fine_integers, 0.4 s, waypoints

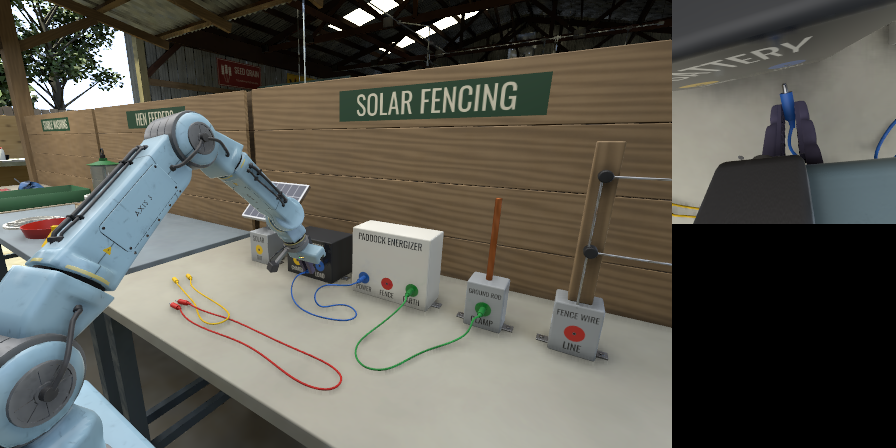R 713 107 57, 43 0 -90, 0 -100 0, 11. Base. Camera 12 -487 427, 79 55 -25, 57 -82 0
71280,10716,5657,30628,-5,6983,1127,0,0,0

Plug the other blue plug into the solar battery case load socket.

72180,10124,5857,30602,14,7027,0,0,43,0
